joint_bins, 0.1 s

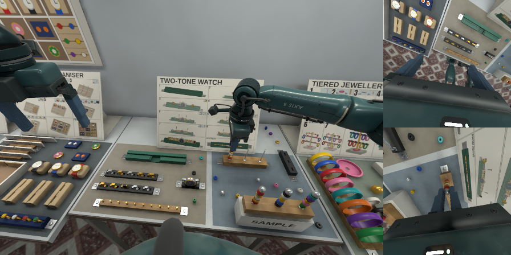R joints 86 46 -88 103 -93 89 -21, 462 -198 100, 0 0 -100, 98 -22 1, 14. L joints 114 57 -88 108 -71 107 -126, 403 259 289, 1 0 -100, 0 -100 0, 110. Torso joints 314. Base. Camera 114 -10 491, 76 -9 -64, -11 -99 0

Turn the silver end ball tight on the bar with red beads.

128 128 129 128 128 128 147 0 128 128 128 128 128 128 128 255 128 128 128 128
